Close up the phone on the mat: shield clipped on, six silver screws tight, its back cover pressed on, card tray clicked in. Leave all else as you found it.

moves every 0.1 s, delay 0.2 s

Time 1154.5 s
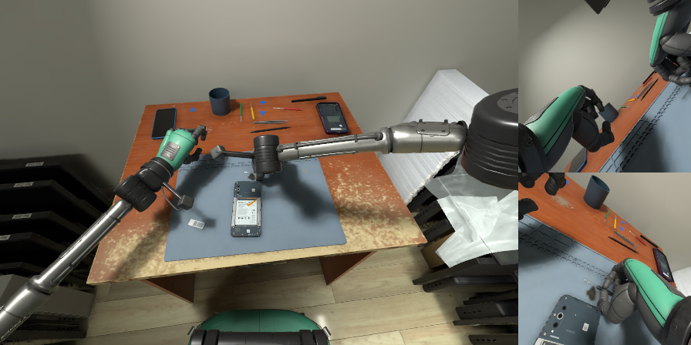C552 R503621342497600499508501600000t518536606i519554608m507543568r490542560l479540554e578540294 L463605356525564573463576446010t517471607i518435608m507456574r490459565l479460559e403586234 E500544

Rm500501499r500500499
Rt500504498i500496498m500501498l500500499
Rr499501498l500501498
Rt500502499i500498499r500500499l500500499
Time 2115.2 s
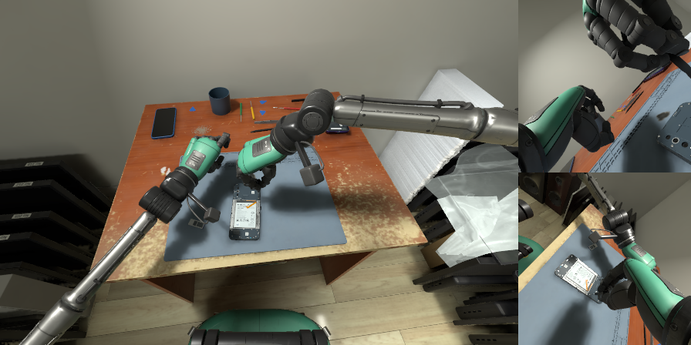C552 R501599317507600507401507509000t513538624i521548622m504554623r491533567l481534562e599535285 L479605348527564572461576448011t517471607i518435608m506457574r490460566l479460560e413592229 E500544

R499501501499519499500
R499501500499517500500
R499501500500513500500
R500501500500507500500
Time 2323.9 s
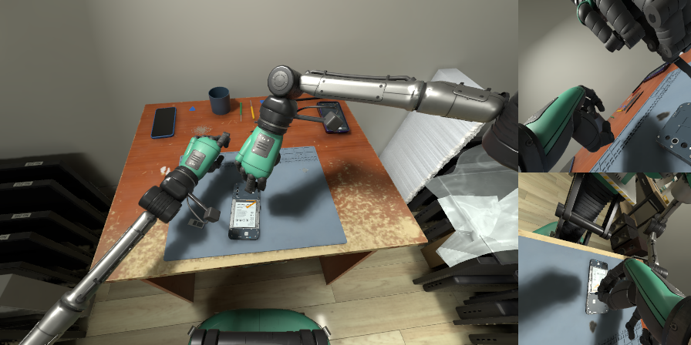C553 R503599318495599511455508411000t513538624i521548622m504554623r491533567l481534562e582534294 L479604348527564572461576448011t517471607i518435608m506457574r490460566l479460560e413592229 E500544

R500499500
hold
hold
R500500499500502500500
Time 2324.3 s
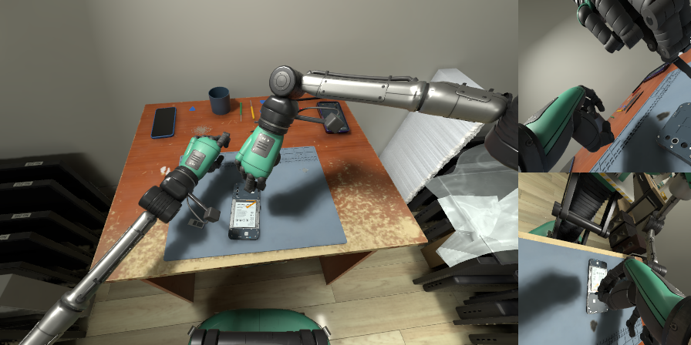C553 R503599318495599511452508413000t513538624i521548622m504554623r491533567l481534562e583534293 L479604348527564572461576448011t517471607i518435608m506457574r490460566l479460560e413592229 E500544

R500500499500504500500
hold
hold
R500499500500502500500
R499499500500503500500
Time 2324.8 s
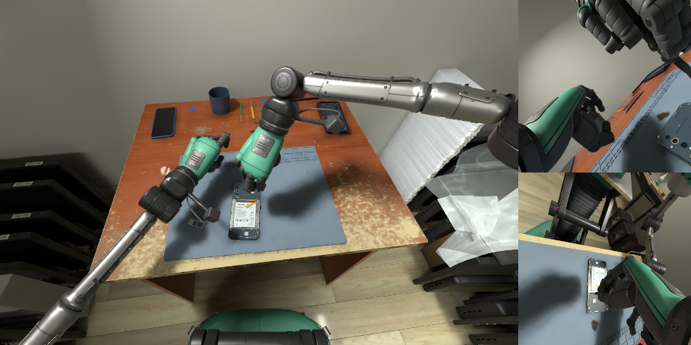C553 R503599318495599512449508414000t513538624i521548622m504554623r491533567l481534562e583534293 L479604348527564572461576448011t517471607i518435608m506457574r490460566l479460560e413592229 E500544

R500500500500503500500
R500500500
hold
hold
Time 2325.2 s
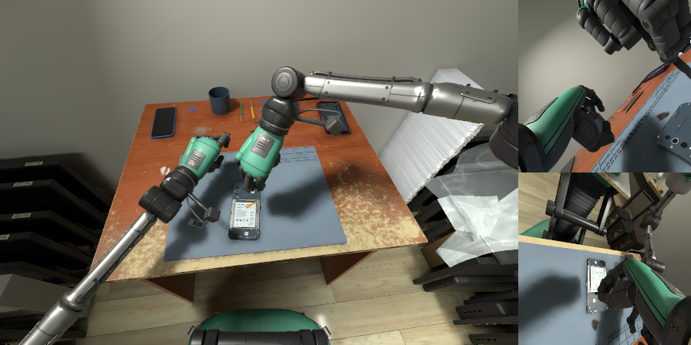C553 R503599318496599512446508416000t513538624i521548622m504554623r491533567l481534562e584534293 L479604348527564572461576448011t517471607i518435608m506457574r490460566l479460560e413592229 E500544

R500499499500502500500
R500499499500504500500
hold
R500500500
hold
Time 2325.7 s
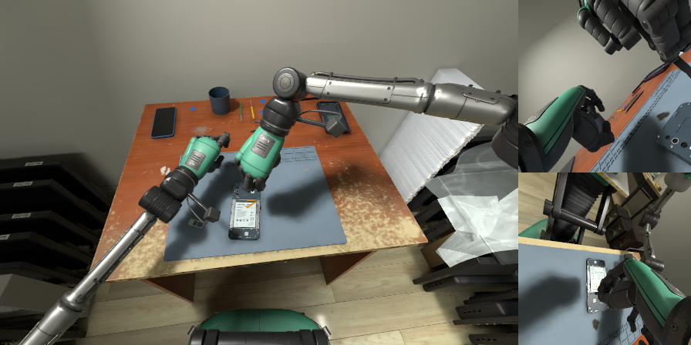C553 R503599318496599512443508418000t513538624i521548622m504554623r491533567l481534562e585534292 L479604348527564572461576448011t517471607i518435608m506457574r490460566l479460560e413592229 E500544

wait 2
R500500499500502500500
R500500499500503500500
R500500499500503500500e502496499
hold
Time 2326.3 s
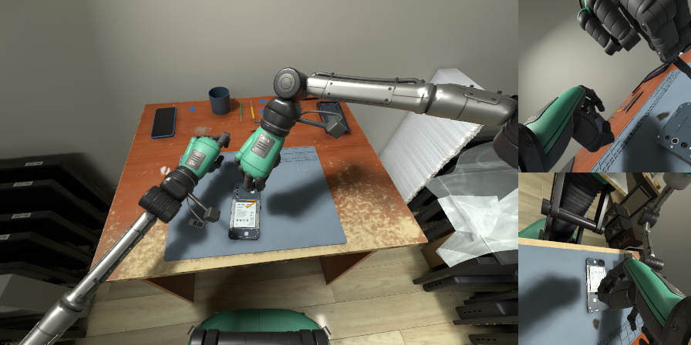C553 R503599318497599512442508419000t513538624i521548622m504554623r491533567l481534562e585534292 L479604348527564572461576448011t517471607i518435608m506457574r490460566l479460560e413592229 E500544

hold
hold
R500499501
hold
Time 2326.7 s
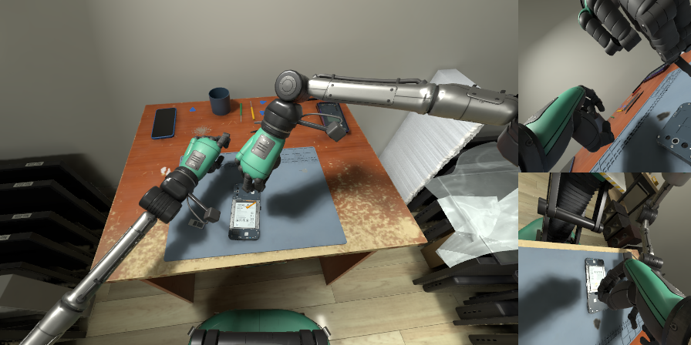C552 R503600318497599512440508420000t513538624i521548622m504554623r491533567l481534562e585533292 L479605348527564572461576448011t517471607i518435608m506457574r490460566l479460560e413592229 E500544

hold
R500500499
hold
R500501500
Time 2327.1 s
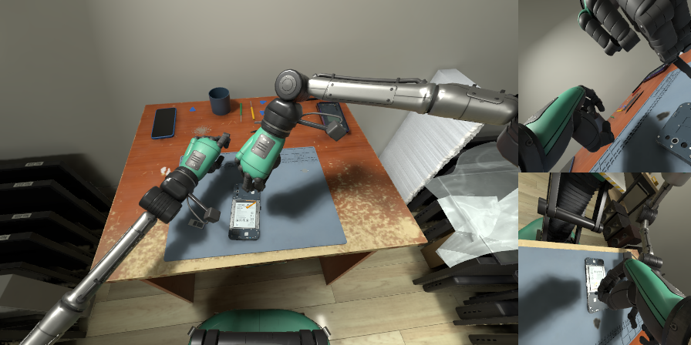C552 R503599318497599512440508420000t513538624i521548622m504554623r491533567l481534562e585533292 L479605348527564572461576448011t517471607i518435608m506457574r490460566l479460560e413592229 E500544

hold
hold
hold
hold
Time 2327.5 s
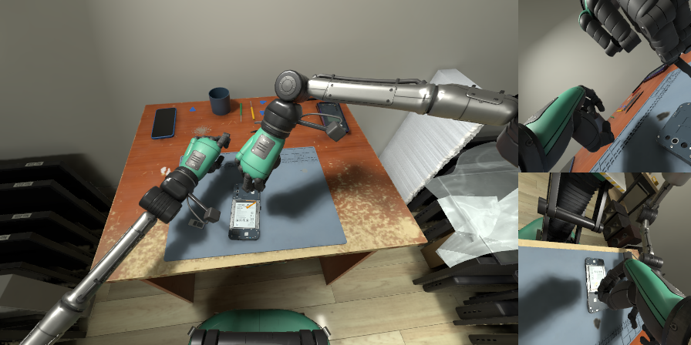C552 R503600318497599512440508420000t513538624i521548622m504554623r491533567l481534562e585533292 L479605348527564572461576448011t517471607i518435608m506457574r490460566l479460560e413592229 E500544

hold
hold
hold
hold
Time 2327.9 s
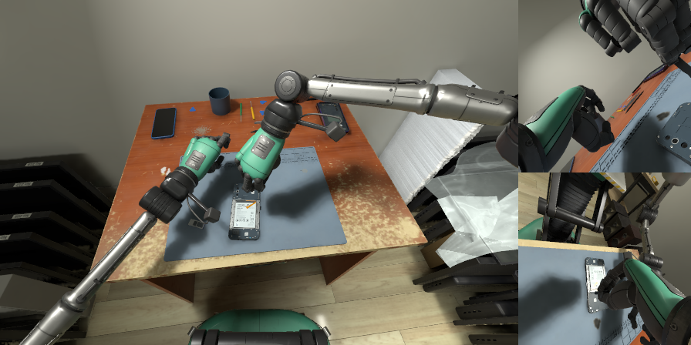C552 R503600318497599512440508420000t513538624i521548622m504554623r491533567l481534562e585533292 L479605348527564572461576448011t517471607i518435608m506457574r490460566l479460560e413592229 E500544

R500498500
hold
R500498499500501500500
R500499499500502500500
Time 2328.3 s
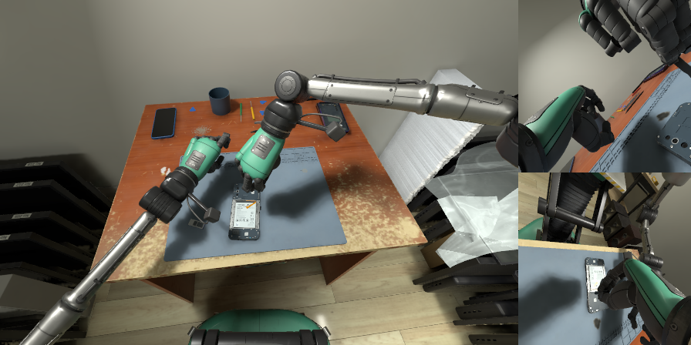C552 R503599318497599512440508420000t513538624i521548622m504554623r491533567l481534562e585533292 L479605348527564572461576448011t517471607i518435608m506457574r490460566l479460560e413592229 E500544

R500500500500503500500
R500500500500504500500
R500500499500503500500
hold
